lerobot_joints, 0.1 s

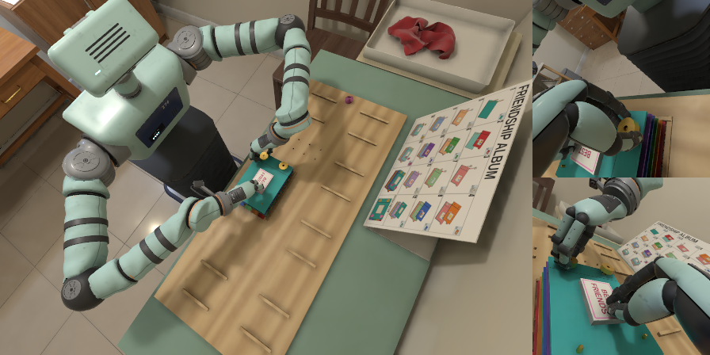R joints 87 70 -66 123 77 -31 47, 511 -24 866, 0 48 -88, 62 69 38, 0, tips 12 35 104, 19 42 105, 3 40 104. L joints 103 58 -72 99 158 -93 -47, 474 79 859, 0 0 -100, 70 72 0, 19, tips 16 -24 104, 18 -56 105, 3 -56 106. Torso joints 102. Base. Camera 739 -164 1551, -29 24 -93, 84 53 -13
{"right_j1.pos": 87.2, "right_j2.pos": 69.6, "right_j3.pos": -66.3, "right_j4.pos": 123.5, "right_j5.pos": 77.4, "right_j6.pos": -30.6, "right_j7.pos": 47.5, "right_grip.pos": 0, "right_thumb_x.pos": 12.0, "right_thumb_y.pos": 35.3, "right_thumb_z.pos": 103.6, "right_index_x.pos": 18.7, "right_index_y.pos": 42.1, "right_index_z.pos": 105.2, "right_middle_x.pos": 3.2, "right_middle_y.pos": 40.1, "right_middle_z.pos": 104.2, "left_j1.pos": 102.7, "left_j2.pos": 58.2, "left_j3.pos": -72.5, "left_j4.pos": 99.1, "left_j5.pos": 158.4, "left_j6.pos": -93.1, "left_j7.pos": -46.7, "left_grip.pos": 24, "left_thumb_x.pos": 16.3, "left_thumb_y.pos": -24.4, "left_thumb_z.pos": 104.3, "left_index_x.pos": 17.8, "left_index_y.pos": -56.2, "left_index_z.pos": 105.3, "left_middle_x.pos": 2.6, "left_middle_y.pos": -56.0, "left_middle_z.pos": 105.6, "t1.pos": 102.0, "forward.pos": 0.0, "left.pos": 0.0, "turn_left.pos": 0.0}

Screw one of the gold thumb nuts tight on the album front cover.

{"right_j1.pos": 87.0, "right_j2.pos": 69.5, "right_j3.pos": -66.4, "right_j4.pos": 123.4, "right_j5.pos": 77.2, "right_j6.pos": -30.6, "right_j7.pos": 47.6, "right_grip.pos": 0, "right_thumb_x.pos": 12.4, "right_thumb_y.pos": 37.7, "right_thumb_z.pos": 102.3, "right_index_x.pos": 17.8, "right_index_y.pos": 39.1, "right_index_z.pos": 104.3, "right_middle_x.pos": 3.2, "right_middle_y.pos": 39.7, "right_middle_z.pos": 104.5, "left_j1.pos": 102.7, "left_j2.pos": 62.5, "left_j3.pos": -73.3, "left_j4.pos": 104.8, "left_j5.pos": 150.4, "left_j6.pos": -80.5, "left_j7.pos": -37.7, "left_grip.pos": 29, "left_thumb_x.pos": 14.8, "left_thumb_y.pos": -22.8, "left_thumb_z.pos": 104.3, "left_index_x.pos": 17.8, "left_index_y.pos": -59.2, "left_index_z.pos": 105.3, "left_middle_x.pos": 2.9, "left_middle_y.pos": -57.8, "left_middle_z.pos": 105.5, "t1.pos": 102.1, "forward.pos": 0.0, "left.pos": 0.1, "turn_left.pos": 0.0}
